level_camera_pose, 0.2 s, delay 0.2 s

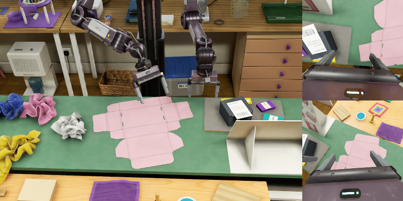R -34 981 1180, 30 81 -49, -88 4 -47, 110. L 186 1042 1252, 0 100 0, -100 0 8, 110. Base. Camera 1203, -3 65 76, 100 5 0
R491745545530581451412504453110 L547760563500600500400500508110 B500500500

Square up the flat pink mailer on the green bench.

R473749544526592470412510454110
